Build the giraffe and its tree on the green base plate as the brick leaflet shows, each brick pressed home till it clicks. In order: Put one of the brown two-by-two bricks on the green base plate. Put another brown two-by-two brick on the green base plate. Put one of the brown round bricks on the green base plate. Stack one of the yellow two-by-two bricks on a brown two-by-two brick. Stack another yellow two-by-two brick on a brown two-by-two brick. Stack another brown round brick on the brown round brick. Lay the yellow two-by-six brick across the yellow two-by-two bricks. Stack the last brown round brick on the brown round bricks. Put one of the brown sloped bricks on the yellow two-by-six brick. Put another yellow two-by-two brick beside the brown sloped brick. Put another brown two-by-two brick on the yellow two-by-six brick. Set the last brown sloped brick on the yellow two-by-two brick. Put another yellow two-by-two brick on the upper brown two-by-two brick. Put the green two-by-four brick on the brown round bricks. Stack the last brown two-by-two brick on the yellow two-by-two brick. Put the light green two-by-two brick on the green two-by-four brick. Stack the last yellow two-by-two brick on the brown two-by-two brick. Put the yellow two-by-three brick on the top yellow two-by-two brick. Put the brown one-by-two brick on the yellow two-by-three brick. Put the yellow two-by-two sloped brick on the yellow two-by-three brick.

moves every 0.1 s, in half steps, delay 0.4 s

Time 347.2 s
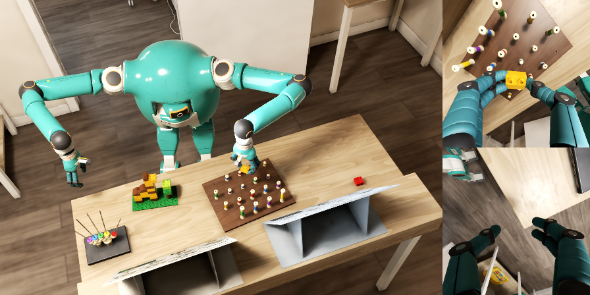C552 R337862501500600499487499401052t500465645i512534646m488534646e293801562 L500857503501600499413501549025t500521644i512478645m488478645e557801555

L388484491501534502500e418498425
L388486491499534503500
L389488493498534501500
L389486493498534501500
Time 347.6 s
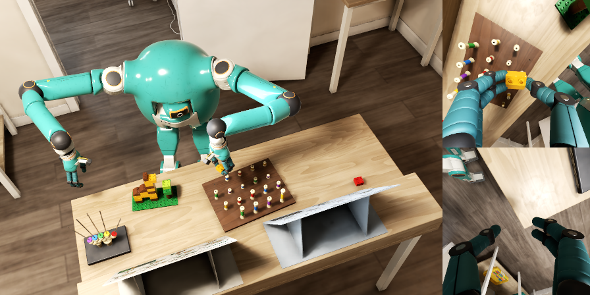C552 R337862501500600499487499401052t500465645i512534646m488534646e293801562 L476853502501600499428501569025t500521644i512478645m488478645e545804536

L388490491500534500500
L388494491500534500500
L391496492498534501500
L395498492498532501500
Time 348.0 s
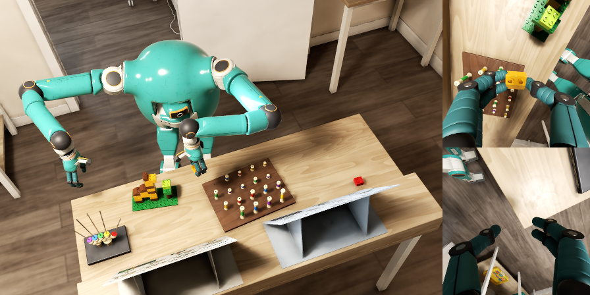C552 R337862501500600499487499401052t500465645i512534646m488534646e293801562 L452850500500600499448501585025t500521644i512478645m488478645e526804521

L404504494499528503500
L421510494499522503500
L439516494498516501500
L461518497498508501500
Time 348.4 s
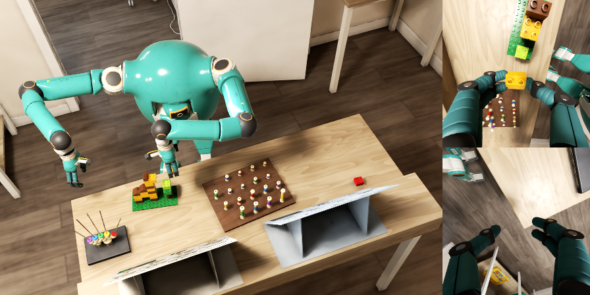C552 R337862501500600499487499401052t500465645i512534646m488534646e293801562 L428848498500600499471501596025t500521644i512478645m488478645e503804512

L478518499
L491512499
hold
hold
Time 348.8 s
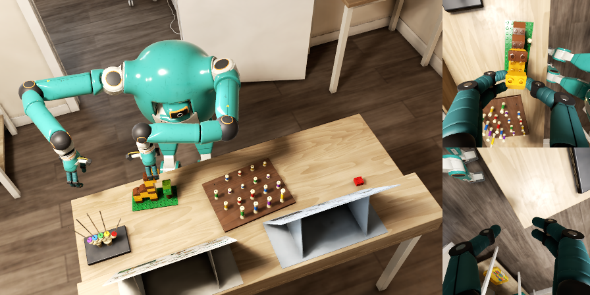C552 R337862501500600499487499401052t500465645i512534646m488534646e293801562 L412851497500600499486501599025t500521644i512478645m488478645e486805510

hold
L497506499
L496510499
L496510499
L497506499
